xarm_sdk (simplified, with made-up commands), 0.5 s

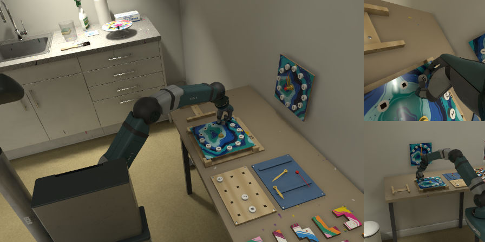R 348 -609 24, -10 20 -97, 42 -88 -23, 9, tips 18 29 106, 18 64 108, 7 43 68. Base. Camera -626 -186 872, 77 -17 -61, -28 -96 -9
arm.set_servo_cartesian([348.3, -608.6, 23.9, -166.9, 0.0, 25.8])
arm.set_gripper_position(82)
arm.move_thumb(17.9, 29.2, 106.4)
arm.move_index(18.2, 63.7, 108.4)
arm.move_middle(6.6, 43.4, 68.5)
base.move(0.0, 0.0, 0.0)

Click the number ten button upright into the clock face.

arm.set_servo_cartesian([348.4, -608.8, 24.0, -166.9, 0.1, 25.8])
arm.set_gripper_position(150)
arm.move_thumb(17.9, 23.7, 108.2)
arm.move_index(18.0, 68.6, 108.4)
arm.move_middle(6.5, 43.4, 68.8)
